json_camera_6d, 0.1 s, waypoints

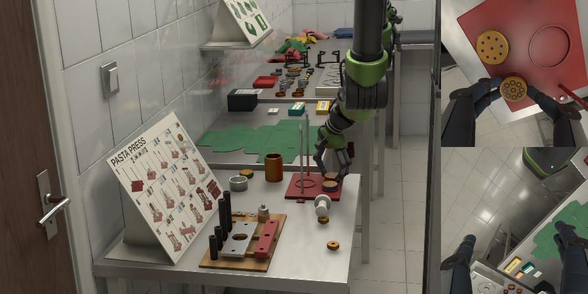R 574 -338 2174, 6 95 32, -86 21 -46, 126, tips 0 -75 146, 12 74 147, -12 74 147. L 341 82 1901, 6 95 32, -71 -18 68, 37, tips 0 27 144, 12 -27 146, -12 -27 146. Base. Camera 1522, -7 -95 -32
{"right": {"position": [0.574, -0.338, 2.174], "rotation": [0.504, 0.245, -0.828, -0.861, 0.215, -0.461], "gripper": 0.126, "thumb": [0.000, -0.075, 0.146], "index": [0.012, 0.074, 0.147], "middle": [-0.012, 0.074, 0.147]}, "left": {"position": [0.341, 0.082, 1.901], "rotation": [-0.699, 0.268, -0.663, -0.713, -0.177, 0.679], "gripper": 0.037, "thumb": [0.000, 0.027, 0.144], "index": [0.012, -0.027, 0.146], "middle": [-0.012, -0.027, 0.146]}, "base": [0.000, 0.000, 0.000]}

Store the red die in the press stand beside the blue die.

{"right": {"position": [0.573, -0.338, 2.174], "rotation": [0.504, 0.245, -0.828, -0.861, 0.215, -0.461], "gripper": 0.126, "thumb": [0.000, -0.075, 0.146], "index": [0.012, 0.074, 0.147], "middle": [-0.012, 0.074, 0.147]}, "left": {"position": [0.341, 0.082, 1.902], "rotation": [-0.702, 0.272, -0.659, -0.709, -0.171, 0.684], "gripper": 0.023, "thumb": [0.000, 0.017, 0.142], "index": [0.012, -0.018, 0.144], "middle": [-0.012, -0.018, 0.144]}, "base": [0.000, 0.000, 0.000]}
